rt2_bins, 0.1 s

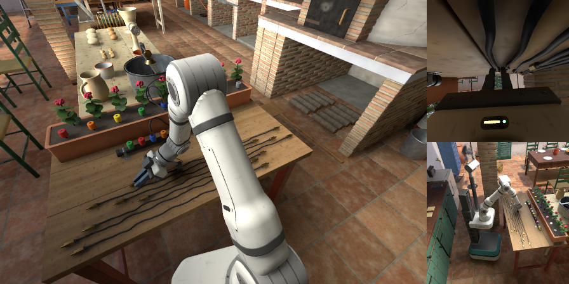R 469 317 815, -20 80 -57, -97 -25 -1, 13. Base. Camera 2 131 1446, 68 -16 -71, -23 -97 0

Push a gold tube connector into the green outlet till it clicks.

0 129 128 129 128 128 128 255 128 128 128
